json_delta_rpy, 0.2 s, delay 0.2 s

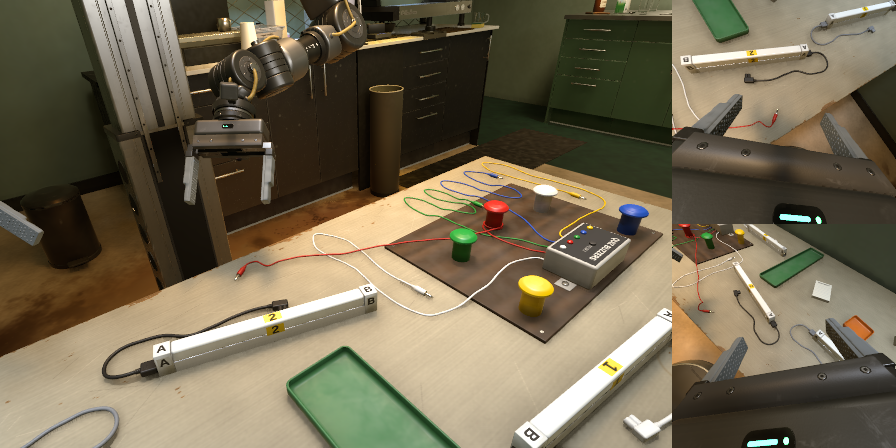R 424 -355 186, 71 47 -52, 68 -66 33, 110. L 404 -65 138, 50 -48 -72, -69 -72 0, 110. Base. Camera 956 -296 407, -67 54 -50, 65 76 -4

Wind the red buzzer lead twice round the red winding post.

{"done": true}
